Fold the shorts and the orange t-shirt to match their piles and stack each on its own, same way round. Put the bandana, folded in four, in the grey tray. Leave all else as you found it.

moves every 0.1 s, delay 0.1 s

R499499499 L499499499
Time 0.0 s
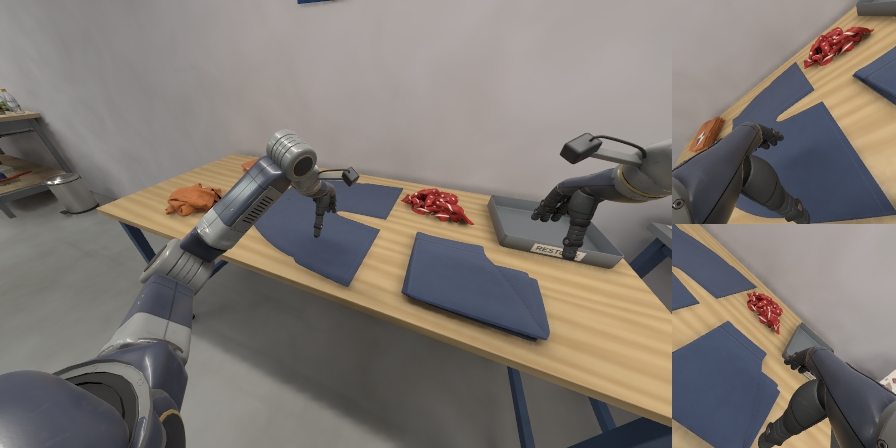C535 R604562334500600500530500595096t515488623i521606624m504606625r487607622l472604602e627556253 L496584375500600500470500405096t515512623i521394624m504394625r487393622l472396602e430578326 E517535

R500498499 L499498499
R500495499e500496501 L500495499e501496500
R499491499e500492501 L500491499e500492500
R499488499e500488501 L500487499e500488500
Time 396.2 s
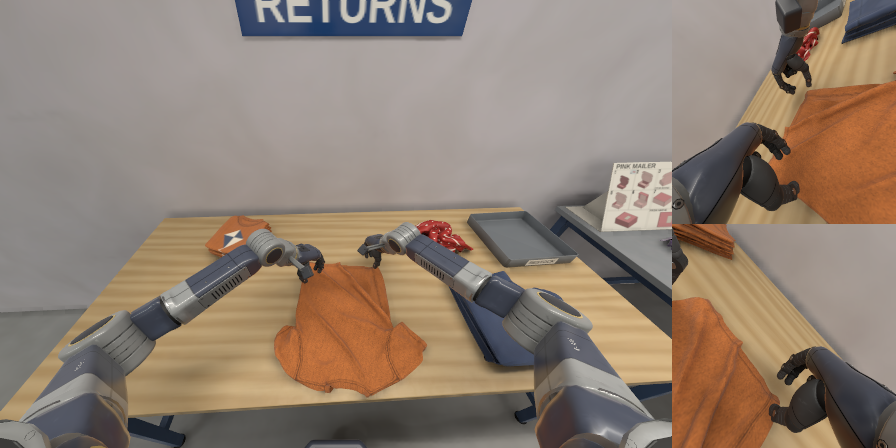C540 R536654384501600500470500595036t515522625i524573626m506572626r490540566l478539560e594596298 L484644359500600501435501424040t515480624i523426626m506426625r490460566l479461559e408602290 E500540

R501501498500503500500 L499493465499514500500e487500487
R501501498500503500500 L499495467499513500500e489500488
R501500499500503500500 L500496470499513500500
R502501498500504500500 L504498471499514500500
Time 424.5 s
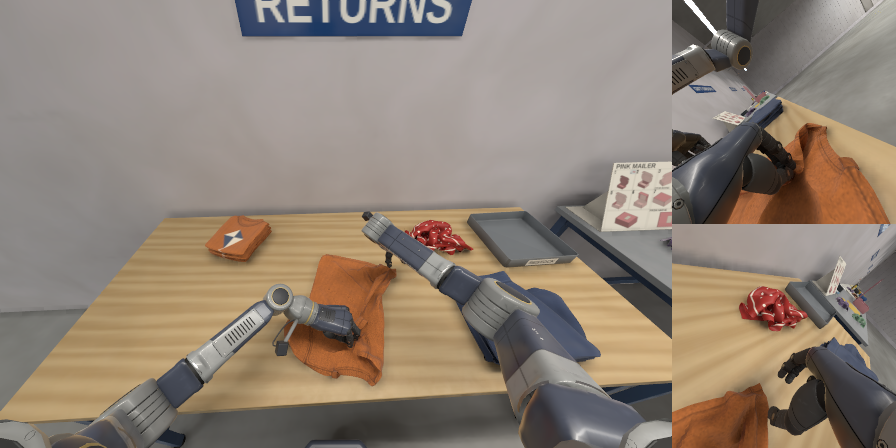C540 R556651379501600500592499538042t515518624i524575625m506575625r490540566l478540559e578598305 L513663318542591494410542513000t514459624i523453624m506449625r490457556l478458551e419625270 E500540

R500499499
hold
hold
R501503500
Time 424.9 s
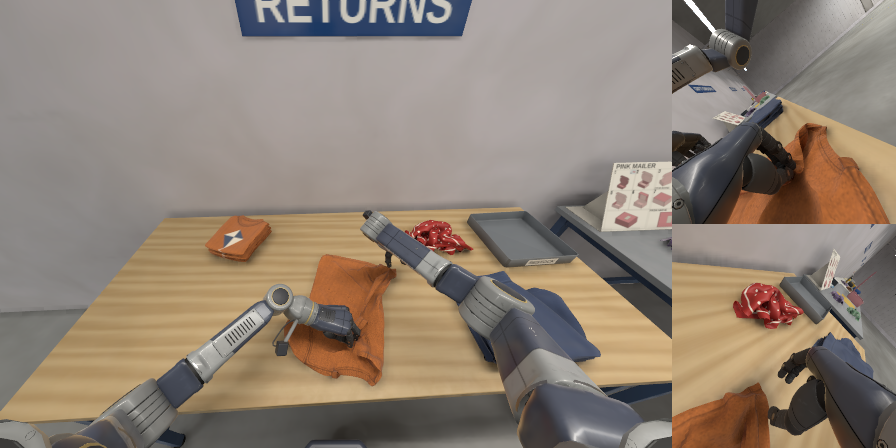C540 R556651379501600500594499534042t515518624i524575625m506575625r490540566l478540559e577597306 L513663318542591494410542513000t514459624i523453624m506449625r490457556l478458551e419625270 E500540

R501507503499499501500
R501511505499498502500
R501513505500498502500
R501515503500498502500
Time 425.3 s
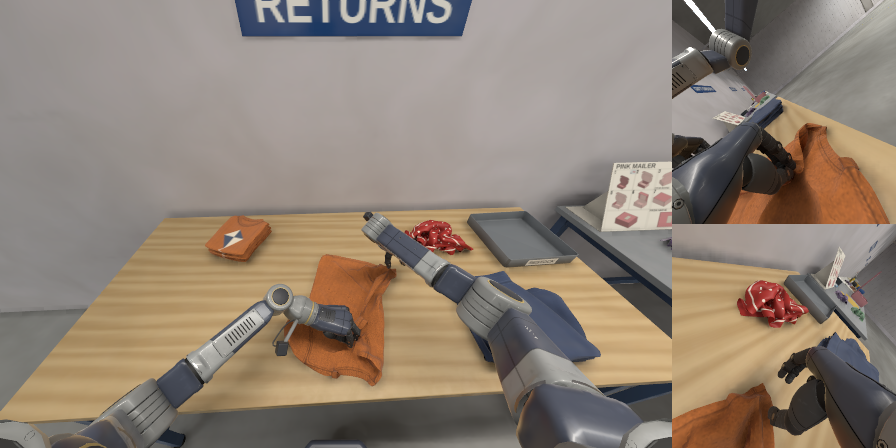C540 R557655381499600499593501536042t515518624i524575625m506575625r490540566l478540559e576598306 L513663318542591494410542513000t514459624i523453624m506449625r490457556l478458551e419625270 E500540

R501516501
R501516499
R500516499
R500513499
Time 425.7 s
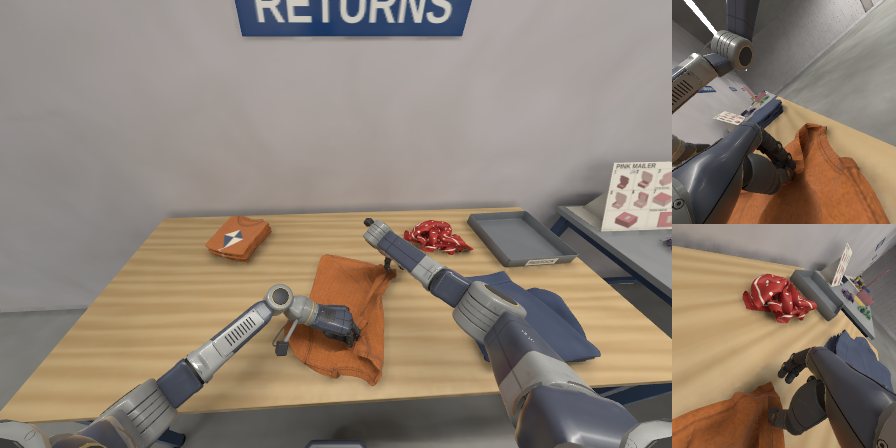C540 R557662382497600499593503537042t515518624i524575625m506575625r490540566l478540559e575600305 L513663318542591494410542513000t514459624i523453624m506449625r490457556l478458551e419625270 E500540

R500509499
R500504499
hold
hold
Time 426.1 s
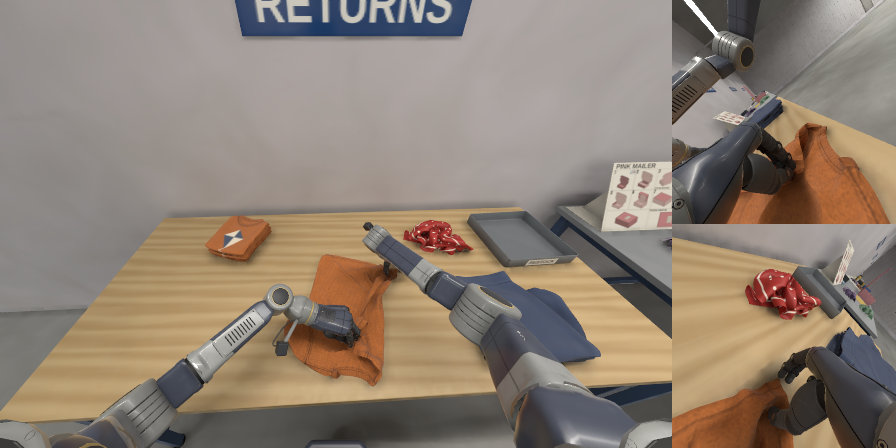C540 R557666382497600499593503537042t515518624i524575625m506575625r490540566l478540559e573601305 L513663318542591494410542513000t514459624i523453624m506449625r490457556l478458551e419625270 E500540

hold
R500500499
R500501499
R500502498
hold
R500500499
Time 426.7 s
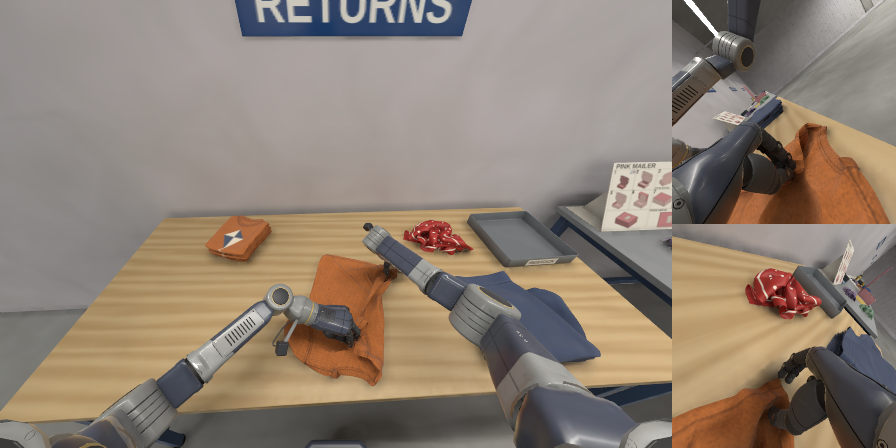C540 R557666381497600499593503537042t515518624i524575625m506575625r490540566l478540559e573602304 L513663318542591494410542513000t514459624i523453624m506449625r490457556l478458551e419625270 E500540

R500500499
hold
R500500499
R500501499
hold
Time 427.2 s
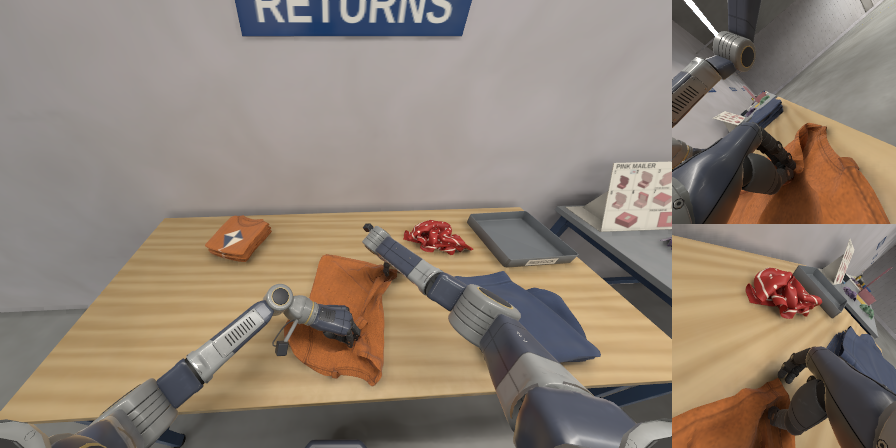C540 R557667382497600499593503537042t515518624i524575625m506575625r490540566l478540559e573602304 L513663318542591494410542513000t514459624i523453624m506449625r490457556l478458551e419625270 E500540

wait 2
Rt500505500i500495500m500495500
hold
R500500499i500495500m500495500
Rt500504500i500495500m500495500
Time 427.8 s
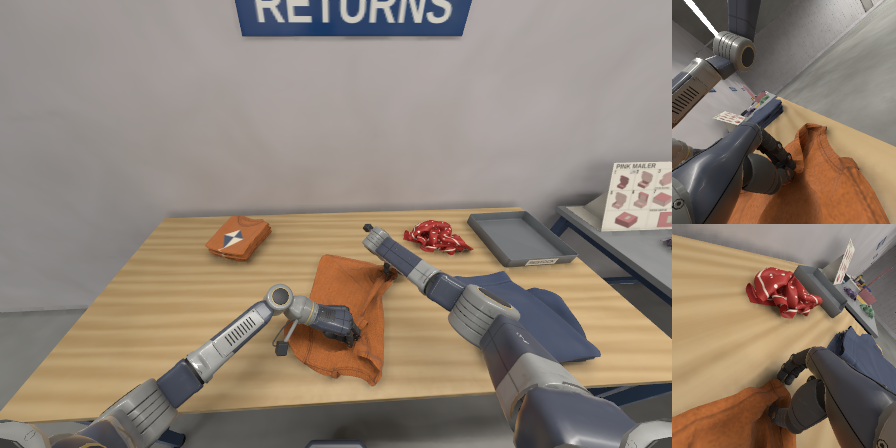C540 R557667382497600499593503537035t515521624i524572625m506571625r490540566l478540559e573602304 L513663318542591494410542513000t514459624i523453624m506449625r490457556l478458551e419625270 E500540

R500500499i500495500m500495500
R500500498t500504500i500495500m500495500
R500500498t500504500i500495500m500495500
Rt500504500i500495500m500495500
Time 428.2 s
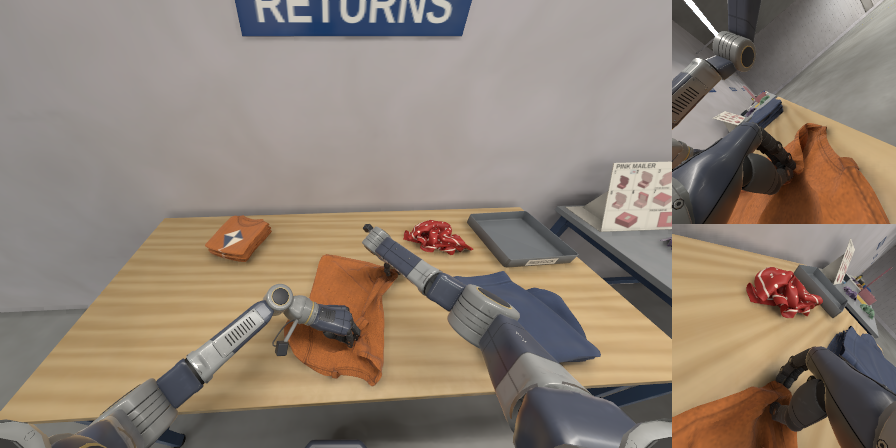C540 R557667381497600499593503537026t515525624i524566625m506565625r490540566l478540559e573602304 L513663318542591494410542513000t514459624i523453624m506449625r490457556l478458551e419625270 E500540

R500501499t500505500i500495500m500495500
Rt500505500i500495500m500495500
Rt500505500i500495500m500495500
R501501499t500506500i500495500m500495500
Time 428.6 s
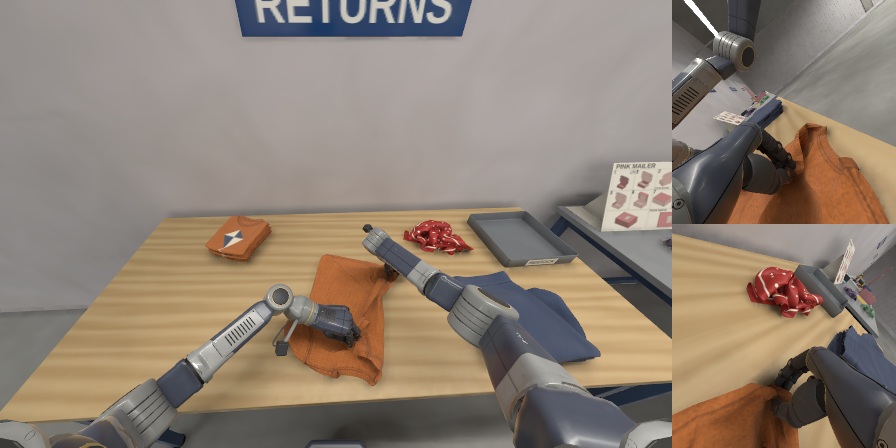C540 R557668382497600499593503537016t515529625i524559626m506559625r490540566l478540559e572602304 L513663318542591494410542513000t514459624i523453624m506449625r490457556l478458551e419625270 E500540

Rt500506500i500494500m500495500
R501502499t500507500i500494500m500495500
Rt500508499i500494499m500494499
Rt501504499i500493499m500494500
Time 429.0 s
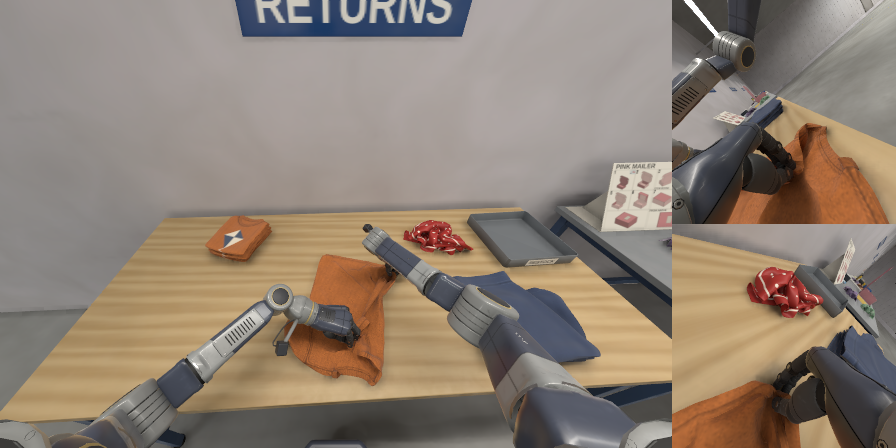C540 R557668382497600499593503537006t514532625i524553626m506553626r490540566l478540559e572602305 L513663318542591494410542513000t514459624i523453624m506449625r490457556l478458551e419625270 E500540

R502502498t502512496i499495498m499496498
Rt503529489i496488495m498490493r500500498l501500498
Rt506542479i494483491m498483488r500500497
Rt507546475i493481490m499481487r500500497l501500497
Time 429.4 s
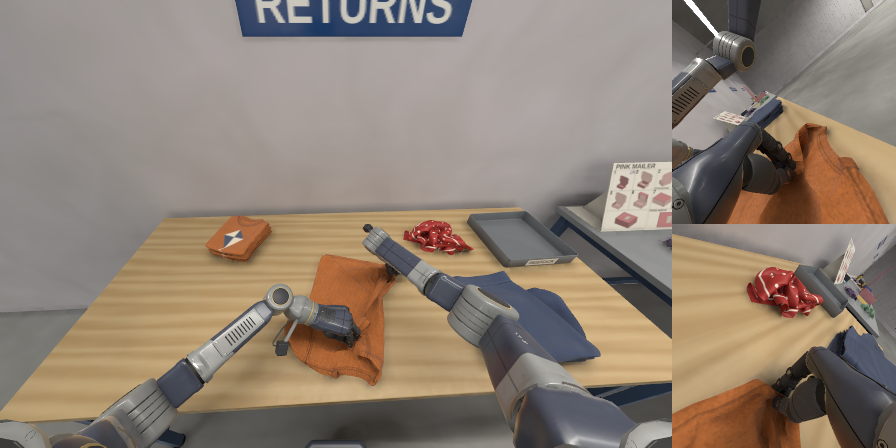C540 R557668382497600499593503537000t514533625i524548625m505549625r490540565l479540559e573602305 L513663318542591494410542513000t514459624i523453624m506449625r490457556l478458551e419625270 E500540

Rt508545476m500482489r500500497
Rm499482488r500500497l500500498
Rr500500497l500500498
R501502499r500500497l500501498
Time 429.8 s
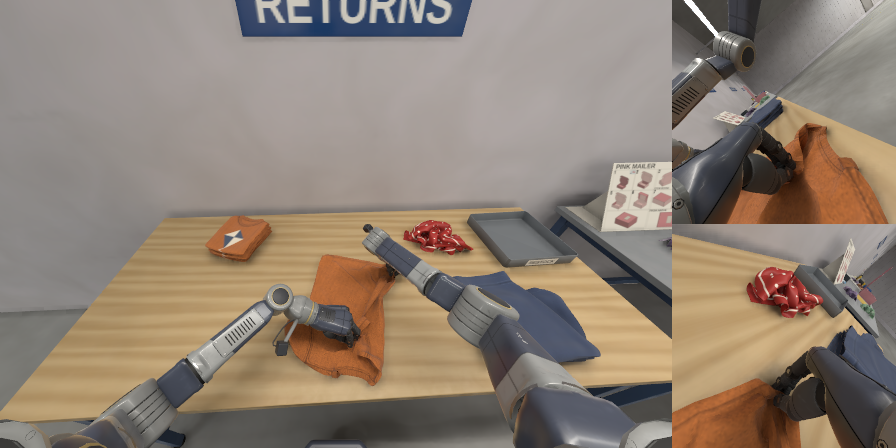C540 R557668382497600499593503537000t514536625i524549625m506549625r490540561l479540555e573602305 L513663318542591494410542513000t514459624i523453624m506449625r490457556l478458551e419625270 E500540

Rr500501497l500501498
Rm498481488l500501498
R501502498l500501498
Rr499501499
R501503499r499501499l500501499
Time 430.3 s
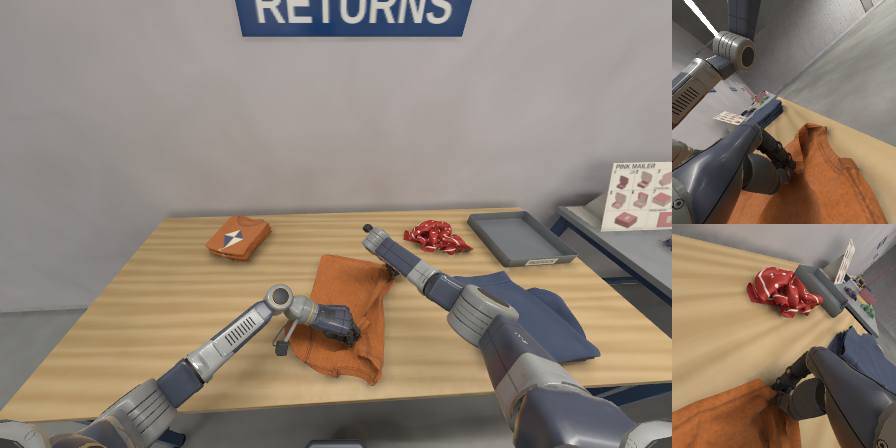C540 R557668382497600499593503537000t514537625i524548625m506549625r491541557l478541552e572602305 L513663318542591494410542513000t514459624i523453624m506449625r490457556l478458551e419625270 E500540

hold
Rr500501499
R501502498
Rr500502499
R501503499
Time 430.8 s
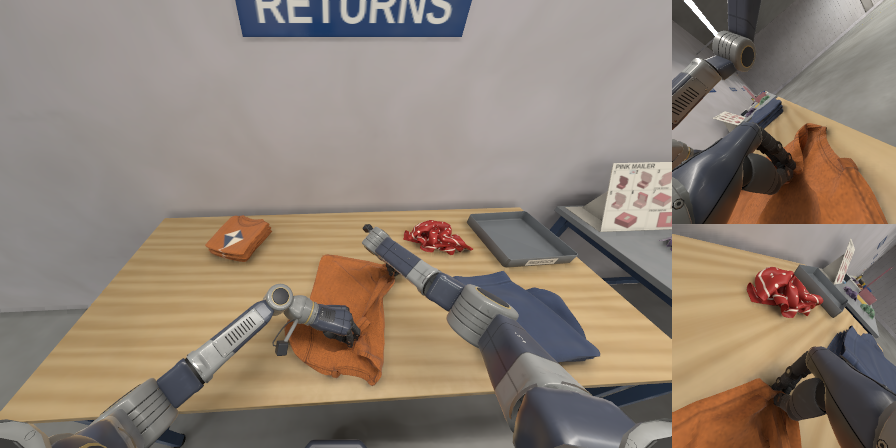C540 R557668382497600499593503537000t514537625i524548625m506549625r490542556l478542551e572602305 L513663318542591494410542513000t514459624i523453624m506449625r490457556l478458551e419625270 E500540

hold
R501502498
hold
hold
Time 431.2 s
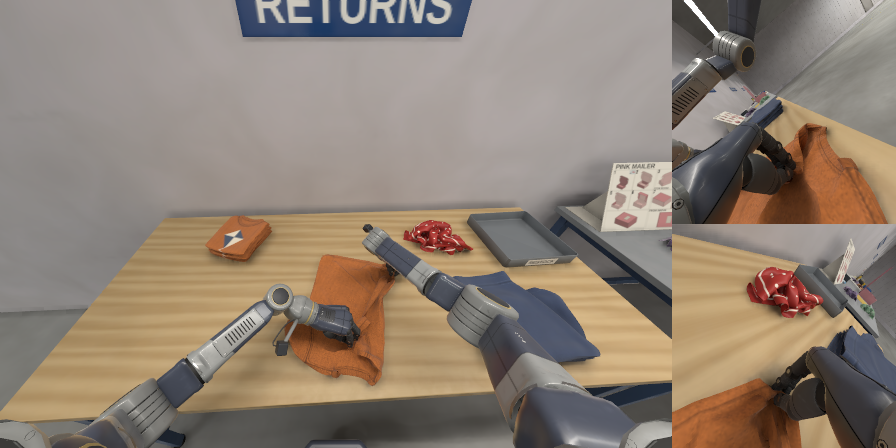C540 R557668382497600499593503537000t514537625i524548625m506549625r490543556l478542551e572602305 L513663318542591494410542513000t514459624i523453624m506449625r490457556l478458551e419625270 E500540

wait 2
R501497499500499499500
R500492500501499497500
R499485501502499496500
R497481502502498495500
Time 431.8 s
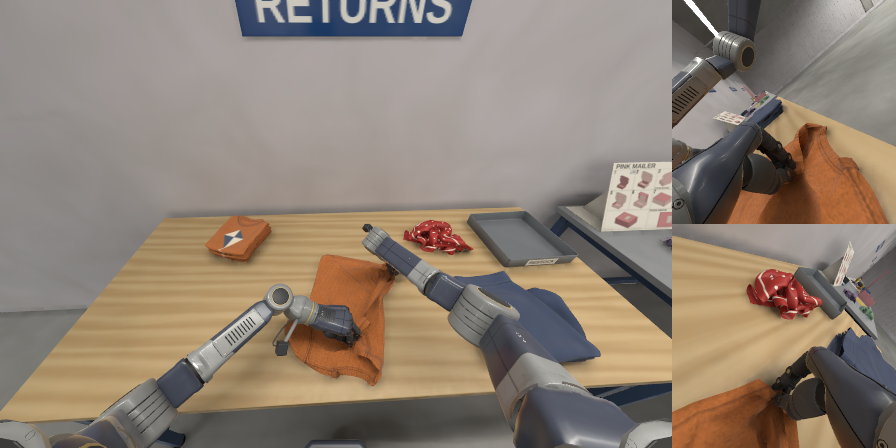C540 R557666382499600500593501538000t514538625i524548625m506550625r490543556l478542551e573602304 L513663318542591494410542513000t514459624i523453624m506449625r490457556l478458551e419625270 E500540

R497481502502498494500
R495484502502498493500
R492487502503498493500
R487489503504497493500
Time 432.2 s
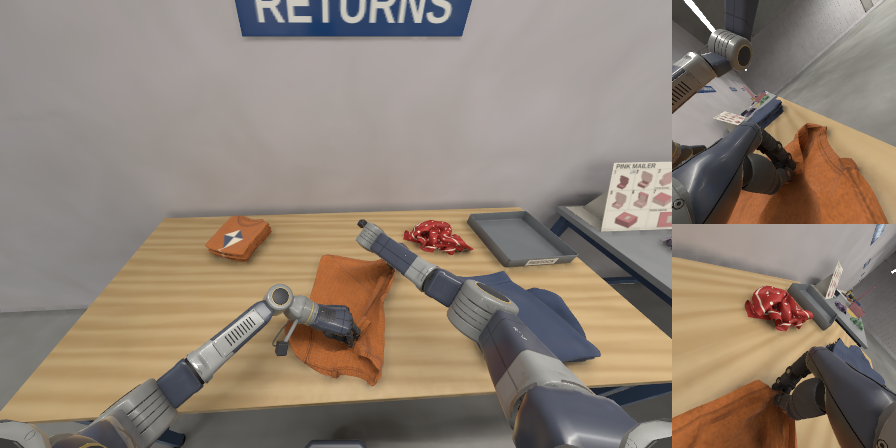C540 R556659383508600503591492540000t514538625i524548625m506550625r490543556l478542551e572600306 L513663318542591494410542513000t514459624i523453624m506449625r490457556l478458551e419625270 E500540

R482491502504497492500
R480493502504497492500
R480496502503497493500
R482500501503498495500
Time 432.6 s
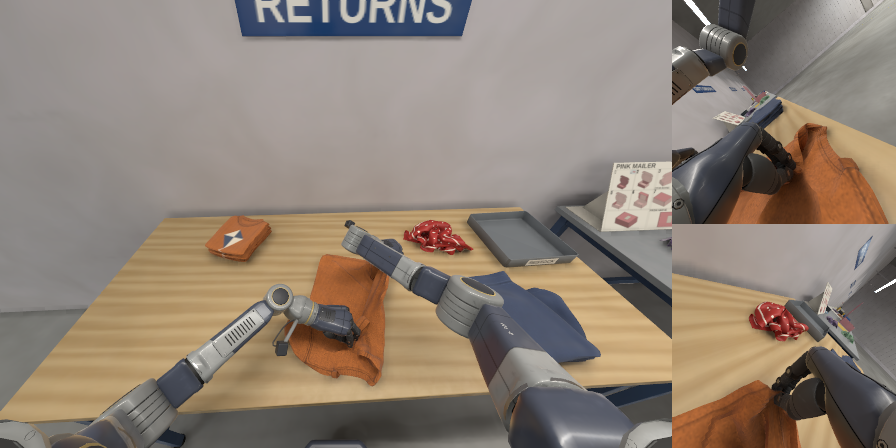C540 R549655385519598509588479544000t514538625i524548625m506550625r490543556l478542551e565598308 L513663318542591494410542513000t514459624i523453624m506449625r490457556l478458551e419625270 E500540

R484504500503498496500
R485508500502498496500
R485511500502498496500
R486513500502497496500
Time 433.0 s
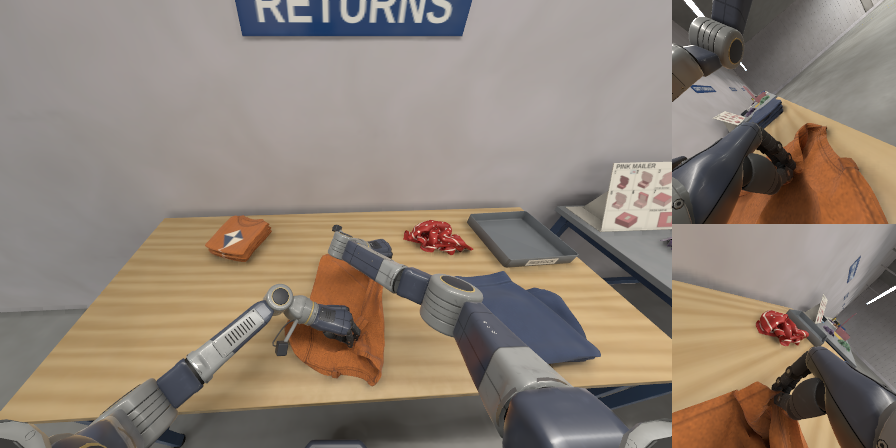C540 R542657386525596513584471545000t514538625i524548625m506550625r490543556l478542551e557598309 L513663318542591494410542513000t514459624i523453624m506449625r490457556l478458551e419625270 E500540

R489513500502498497500
R492510500502499498500
R496505499
hold
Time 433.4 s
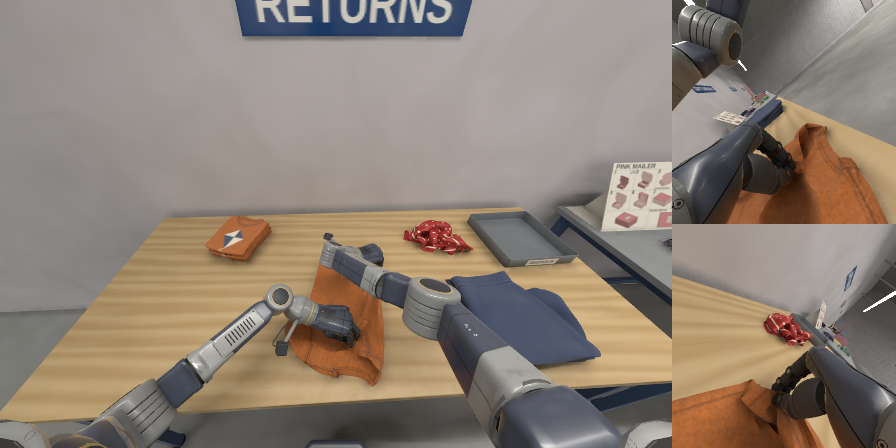C540 R537662387530594517582466547000t514538625i524548625m506550625r490543556l478542551e548599308 L513663318542591494410542513000t514459624i523453624m506449625r490457556l478458551e419625270 E500540

hold
hold
hold
hold
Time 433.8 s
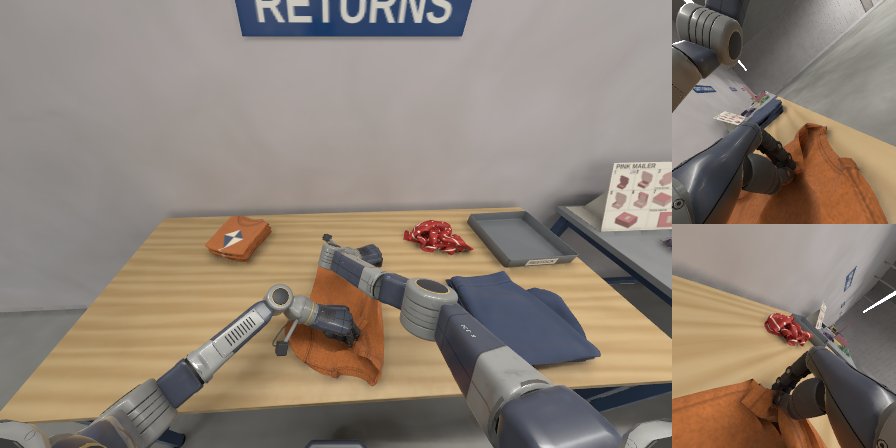C540 R537663387530594517582466547000t514538625i524548625m506550625r490543556l478542551e547599307 L513663318542591494410542513000t514459624i523453624m506449625r490457556l478458551e419625270 E500540

R501499498
hold
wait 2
R500496499500498500500
R499491499500497500500
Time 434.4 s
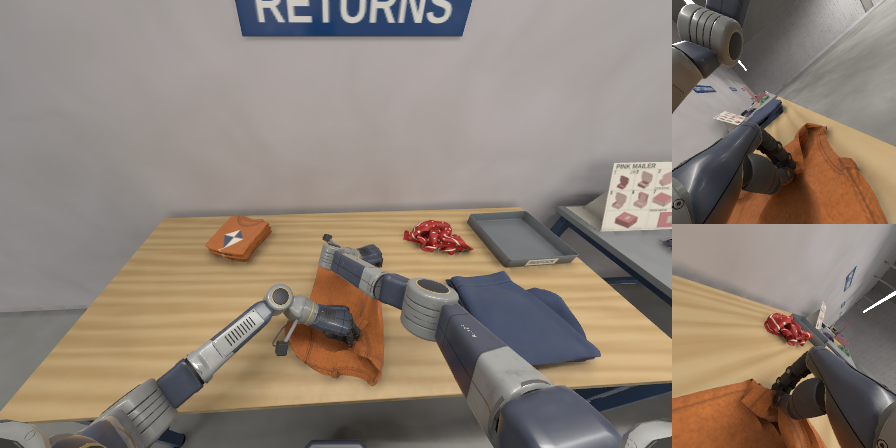C540 R537663387530594517582466547000t514538625i524548625m506550625r490543556l478542551e548599307 L513663318542591494410542513000t514459624i523453624m506449625r490457556l478458551e419625270 E500540

R498486500500495500500e513495504
R497483501500493500500
R495484501500493500500
R493485501500494500500
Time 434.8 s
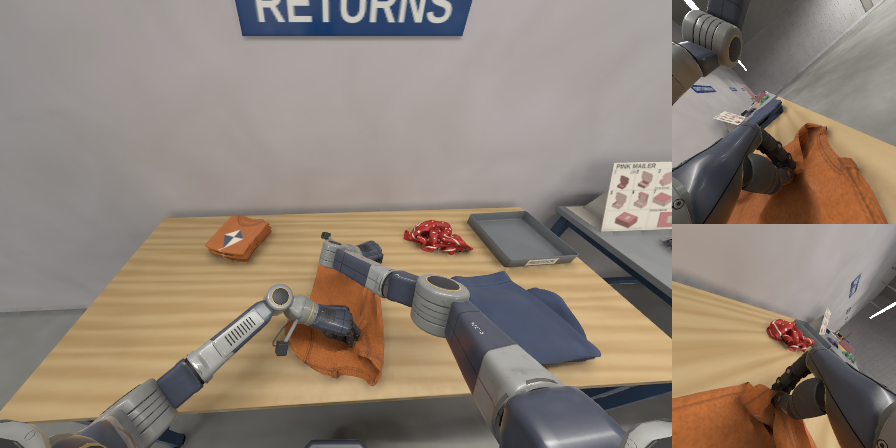C540 R536657387529594519578466553000t514538625i524548625m506550625r490543556l478542551e554598309 L513663318542591494410542513000t514459624i523453624m506449625r490457556l478458551e419625270 E500540

R491487501500494500500
R490488501501495499500
R488490501502496499500
R486491502502496499500
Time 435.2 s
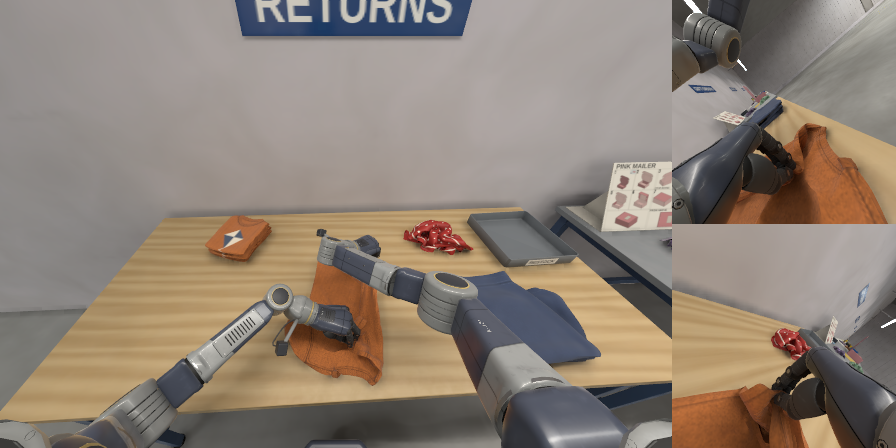C540 R532652388527594522573465559000t514538624i524548625m506550625r490543556l478542551e556597309 L513662318542591494410542513000t514459624i523453624m506449625r490457556l478458551e419625270 E500540

R488493501501497499500
R491495500501498499500
R495497500
hold
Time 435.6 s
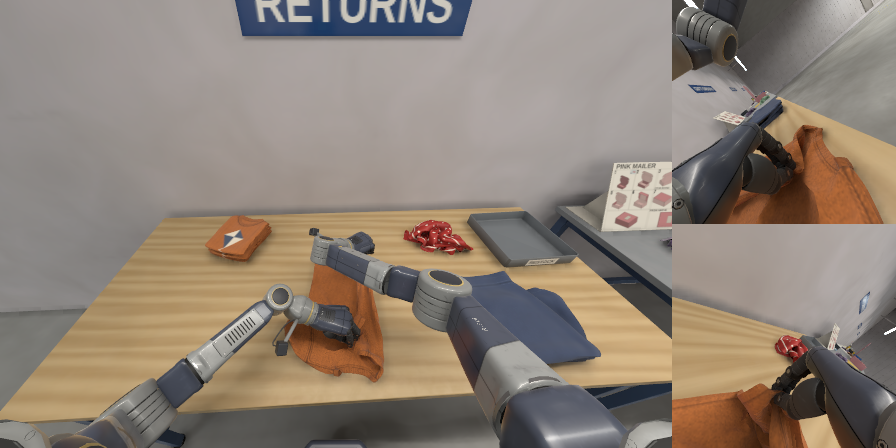C540 R527649389528593525569463562000t514538624i524548625m506550625r490543556l478542551e553596310 L513662318542591494410542513000t514459624i523453624m506449625r490457556l478458551e419625270 E500540

hold
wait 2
R501500498
R502502498
R503505499501500499500
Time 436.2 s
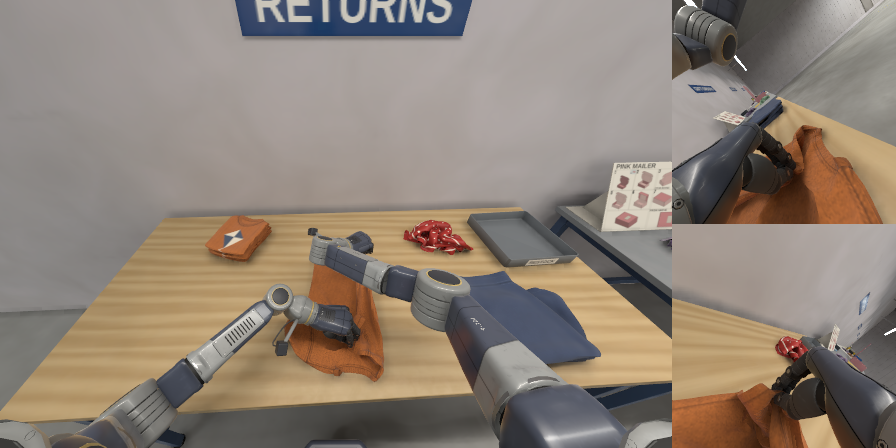C540 R526649389528593525569463562000t514538624i524548625m506550625r490543556l478542551e553596310 L513662318542591494410542513000t514459624i523453624m506449625r490457556l478458551e419625270 E500540

R504509499502500498500
R504512498502499498500
R505512497502500497500
R506512497502500497500
